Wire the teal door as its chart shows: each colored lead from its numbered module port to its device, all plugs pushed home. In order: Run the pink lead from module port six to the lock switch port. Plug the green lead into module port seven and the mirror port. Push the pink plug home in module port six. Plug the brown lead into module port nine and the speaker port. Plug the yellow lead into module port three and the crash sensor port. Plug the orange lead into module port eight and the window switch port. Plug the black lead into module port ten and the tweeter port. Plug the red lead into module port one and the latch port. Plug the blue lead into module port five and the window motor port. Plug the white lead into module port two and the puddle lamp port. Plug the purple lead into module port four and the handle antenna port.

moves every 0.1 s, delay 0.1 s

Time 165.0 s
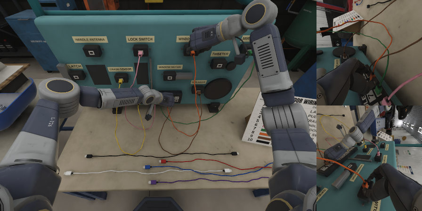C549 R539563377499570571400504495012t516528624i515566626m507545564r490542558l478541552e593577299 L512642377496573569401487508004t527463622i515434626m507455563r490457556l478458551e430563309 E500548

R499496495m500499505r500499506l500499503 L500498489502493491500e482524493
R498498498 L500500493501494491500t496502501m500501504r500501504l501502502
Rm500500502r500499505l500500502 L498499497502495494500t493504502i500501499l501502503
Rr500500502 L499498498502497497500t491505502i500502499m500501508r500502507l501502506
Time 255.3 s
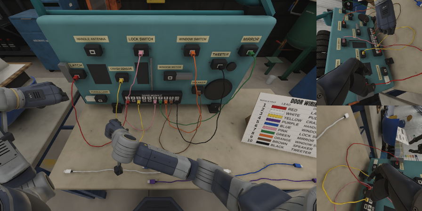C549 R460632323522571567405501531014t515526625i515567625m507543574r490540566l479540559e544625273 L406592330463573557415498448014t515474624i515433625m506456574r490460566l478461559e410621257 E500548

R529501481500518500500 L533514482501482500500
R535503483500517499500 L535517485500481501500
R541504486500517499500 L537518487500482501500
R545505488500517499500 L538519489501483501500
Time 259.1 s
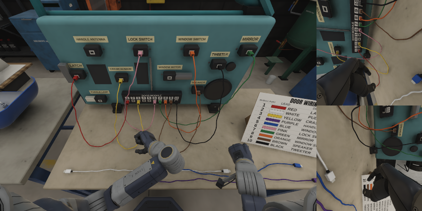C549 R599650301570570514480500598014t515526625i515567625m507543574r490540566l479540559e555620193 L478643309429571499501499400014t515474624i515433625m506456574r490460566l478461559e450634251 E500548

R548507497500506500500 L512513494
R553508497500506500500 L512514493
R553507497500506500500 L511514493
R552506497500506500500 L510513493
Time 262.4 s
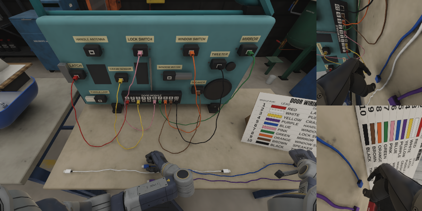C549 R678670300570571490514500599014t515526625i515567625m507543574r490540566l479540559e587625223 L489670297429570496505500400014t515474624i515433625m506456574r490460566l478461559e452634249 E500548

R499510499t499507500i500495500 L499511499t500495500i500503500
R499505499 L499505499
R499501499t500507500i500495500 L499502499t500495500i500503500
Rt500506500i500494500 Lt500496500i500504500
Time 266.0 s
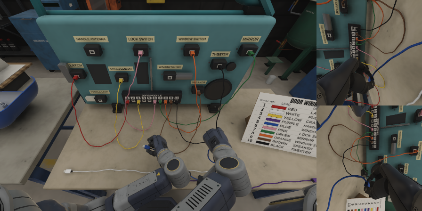C549 R559624308560571537448500585003t515534624i516561625m507545563r490543556l478542551e483576222 L491647311433571522469500405004t515466624i516438625m507455564r490458557l478458552e450635244 E500548

R456481507501481500500e500474484 L498492510500514500500t501492498i501508498m500500499
R460481507501480501500e500487490 L498492510500514500500t501490497i501510497r500499499
R464483507500480501500e500495501 L498492511501515500500t501492498i501508498
R468485508500480500500e498500509 L498493512501515500500t501490497i501509497
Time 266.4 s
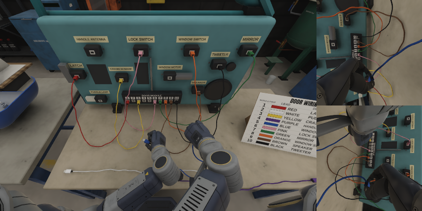C549 R539615312547571553425500566003t515534624i516561625m507545563r490543556l478542551e482568217 L490644316439571535450500413004t515466624i515438625m507455563r490457556l478458551e446635238 E500548

R473487509500480500500e496505519 L498494513500515500500t501489496i502511496e496499487
R477488510500480500500e496508528 L498494514500515500500t501487496i502513496
R481489511500479501500e496516536 L497495516501514500500t501485495i502514495
R483491511500479501500e498517542 L498497516500515500500t502485495i503515495e500500492
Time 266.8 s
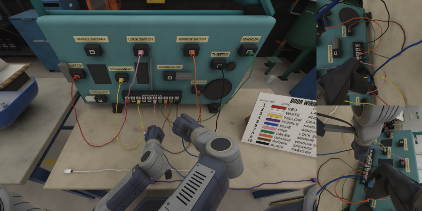C549 R527610316529570565409500541003t515534624i516561625m507545563r490543556l478542551e481572228 L489641323448571548432500427004t515466624i515439625m507455563r490457556l478458551e445634232 E500548

R487492513500480500500e499512547 L498497517500515500500
R489493515500481500500e503506550 L497497519500515500500
R491493519500483501500 L497497522501516500500
R493494522500486501500 L497500525501517500500
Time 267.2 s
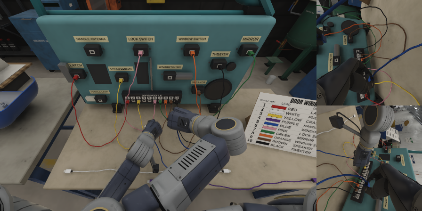C549 R520606323509571570401501513003t515534624i516561625m507545563r490543556l478542551e481575247 L489640331460571558417500444003t515465624i517439625m507455563r490457556l478458551e446635232 E500548

R495494527500490501500 L497501529500518500500
R496494533500495500500e508495532 L497502533500519500500
R497494541500498500500e508491531 L497503537500519500500
R498494546e511494532 L497504539500519500500
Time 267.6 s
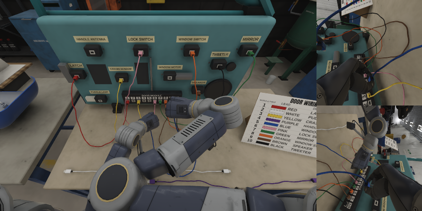C549 R517604336500571570400500500003t515534624i516561625m507545563r490543556l478542551e484573262 L488641345477570567405500468003t515465624i517439625m507455563r490457556l478458551e448635243 E500548

R499494550e513493533 L497504539500517500500
R500494553e515494533 L498505538501515500500
R501494549e517495532 L499504534501512500500
R501495543e516493528 L499503529500509499500
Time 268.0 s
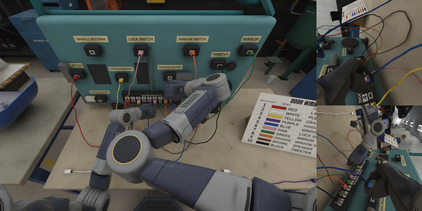C549 R516602359500571570400501500003t515534624i516561625m507545563r490543556l478542551e491571276 L487644363494570571400500492003t515465624i517439625m507455563r490457556l478458551e447631259 E500548

R500495532 L500503520500506499500t503487496i501512496l500500499
R500496520 L500501512500503500500t502493498i500507498
R500498508 L500500505t502494498i500505498
Rt503517494 Lt501494498
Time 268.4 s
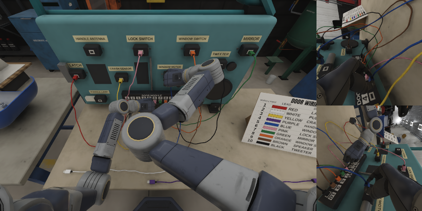C549 R516600371500571570400500500003t515534624i516561625m507545563r490543556l478542551e494569281 L487644371500571571400500499004t516466624i516438625m507455563r490457556l478458551e446629266 E500548

R501499499 Ll501500501
Li500506499
hold
hold
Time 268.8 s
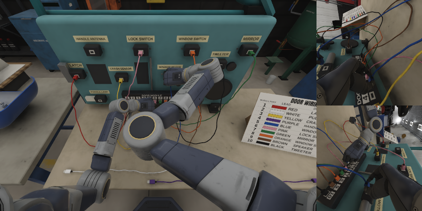C549 R516600371500571571400500500003t515535624i516561625m507545563r490543556l478542551e495569282 L487644371499571571400500499004t516466624i516438625m507455563r490457556l479458551e446629266 E500548

hold
R502500498 L502500499i501508498m500500501
hold
L501499499
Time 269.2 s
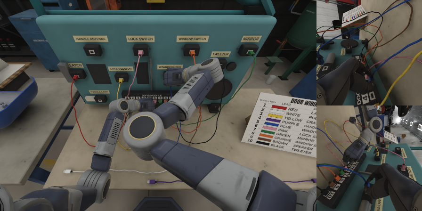C549 R517600371500571571400500500003t515535624i516561625m507545563r490543556l478542551e495569282 L487645371499571571400500499004t516466624i515438625m507455563r490457556l479458551e446629266 E500548

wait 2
R500499499
hold
Lt499494499i501507498
R501499501499500500500 L500499501500503502500
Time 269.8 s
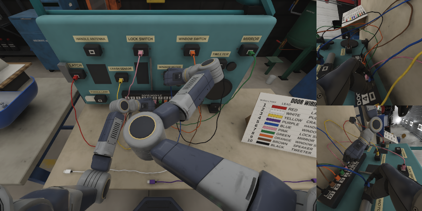C549 R517600371500571571400500500003t515535624i516561625m507545563r490543556l478542551e495569282 L487644371499571571400500499004t516466624i515438625m507455564r490457556l479458551e446629266 E500548

R501500504497500500500 L499499504499506505500
R501500506497500500500 L499499507498506505500
R500499508 L500500508
R500499508 L501499508
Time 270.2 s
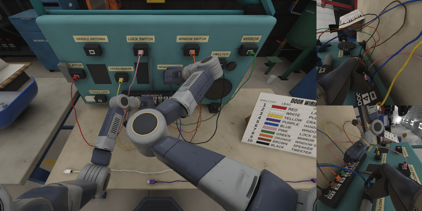C549 R517600374500573568400500500003t515535624i516561625m507545563r490543556l478542551e497569284 L486645374500572569400495506004t515466624i515438625m507455564r490457556l479458551e446626271 E500548

R500499507 L501498508
R500499507 L500498508
R501499508e506497507 L500499507
R501499505e505496506 L500499506t500492498i501508498
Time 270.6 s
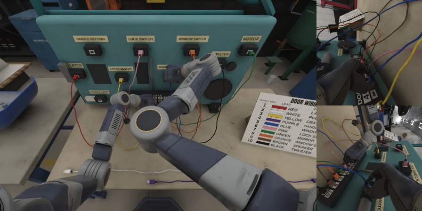C549 R517600378500573568400500500003t516535624i516561625m507545563r490543556l478542551e498569287 L487645378501572569400495506004t515466624i515439625m507455564r490457556l479458551e446624275 E500548

Lt500491497i501509497
R501500502 Lt500492498i501508498m500500499
Lt500494498i501506498
Lt500492498i501507498
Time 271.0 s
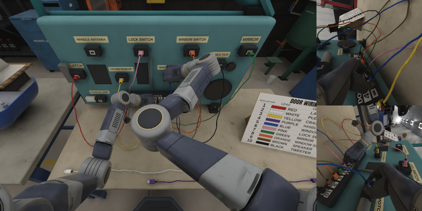C549 R516601379500573568400500500003t517535624i516561625m507545563r490543556l478542551e499568287 L487645379501572569400495506003t515466624i515439625m507455563r490457556l479458551e446624276 E500548

Lt500494498i501506498
Lm500500501
Rt500516495i503483494 Lt501493498i501507498
Li501506498
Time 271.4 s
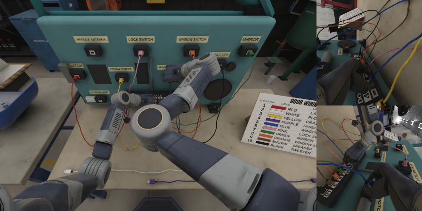C549 R516601379500573568400500500003t517535624i516561625m507545563r490543556l478542551e499568287 L487645379501572569400495506003t515466624i516439625m507455563r490457556l479458551e446624276 E500548

hold
hold
R502500502500497498500t500520493i502479492 L501498501498499497500t500492498i501508498
R503500503499495497500t501528487i504471486 L501497503495499495500t501488496i502512496
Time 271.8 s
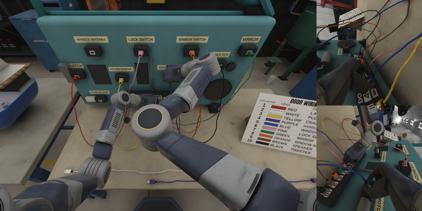C549 R516600379500573568400501498003t517535624i517561625m507545563r490543556l478542551e499568288 L487645379501573569400497506004t515466624i516439625m507455564r490457556l479458551e446624276 E500548

R503501505t502529487i505470486 L500498507t501485495i502514495
R503501507500499499500t502530487 L499500511t501482494i503517494m500500499
R504502508 L499500511t501480492i503520492
R504503510 L499500510t500477491i503522491
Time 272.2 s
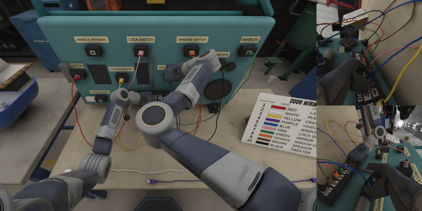C549 R517601381498574567400503494002t517535624i515561625m507545563r490543556l478542551e501569291 L487644382504575566400500506003t517465624i517439625m507455563r490457556l479458551e446622281 E500548

R504503510 L499502510t500474489i504525489
R504503510 L499502511t500472487i505528487
R504503508501501498500 L499501510501499502500
R504502506501501497500 Lt500473488
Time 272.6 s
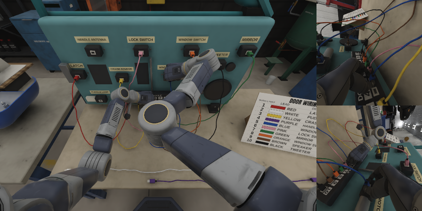C549 R517601382499574567400504494002t517536624i515561625m507545563r490543556l478542551e502569292 L487644383503575566400499506002t518464624i517439625m507455563r490457556l479458551e446621282 E500548

R504502507501502499500t500528487i506469485 L499502506
R504502507501502501500 L499502506501499499500
R504502507501501501500
R503501507 L500501506
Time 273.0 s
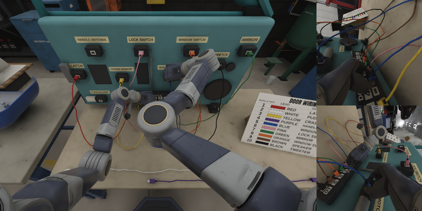C549 R517601382499574568400504494002t517536624i516561625m507545563r490543556l478542551e502569292 L487644384503575566400500505002t518464624i518439625m507455563r490457556l479458551e446621282 E500548

R503501507500501500500
hold
hold
R503500503 L500501502
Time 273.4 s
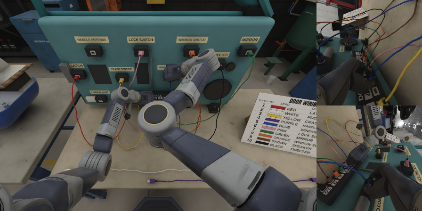C549 R517601382499574567400504494002t517536624i516561625m507545563r490543556l478542551e502569292 L487644383503575566400500505002t518464624i518439625m507455563r490457556l479458551e446621282 E500548

R502500500 L500500499
R501499498t499528488e497497498 L501500498500500500500
R501498497 L501500496
R501498497
